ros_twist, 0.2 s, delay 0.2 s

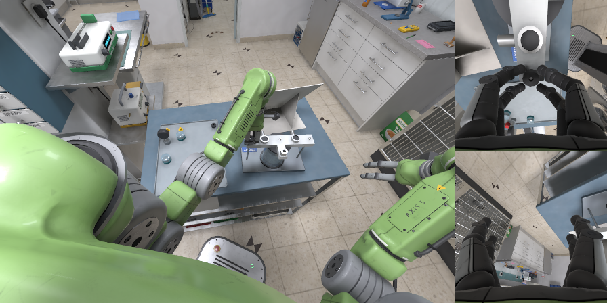R 493 -351 280, 41 -15 -90, 3 99 -15, 126, tips 18 -74 147, 18 74 147, -18 74 147, -18 -74 147. L 532 113 195, -1 0 -100, -93 -37 1, 19, tips 18 17 147, 18 -17 147, -18 -18 147, -18 18 147. Base. Head 23 57. Camera 97 27 765, 50 21 -84, 39 -92 0

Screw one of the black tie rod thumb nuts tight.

right_twist: {linear: {x: 0.000, y: 0.000, z: 0.000}, angular: {x: 0.00, y: 0.00, z: 0.00}}
right_gripper: {position: 0.126}
right_thumb: {thumb_x: 0.000, thumb_y: 0.000, thumb_z: 0.000}
right_index: {index_x: 0.000, index_y: 0.000, index_z: 0.000}
right_middle: {middle_x: 0.000, middle_y: 0.000, middle_z: 0.000}
right_ring: {ring_x: 0.000, ring_y: 0.000, ring_z: 0.000}
left_twist: {linear: {x: 0.000, y: 0.000, z: 0.000}, angular: {x: 0.00, y: 0.01, z: 0.30}}
left_gripper: {position: 0.007}
left_thumb: {thumb_x: 0.000, thumb_y: -0.006, thumb_z: 0.000}
left_index: {index_x: 0.000, index_y: 0.011, index_z: 0.000}
left_middle: {middle_x: 0.000, middle_y: 0.010, middle_z: 0.000}
left_ring: {ring_x: 0.000, ring_y: -0.011, ring_z: 0.000}
cmd_vel: {linear: {x: 0.000, y: 0.000}, angular: {z: 0.00}}
head: {pan: 0.00, tilt: 0.00}
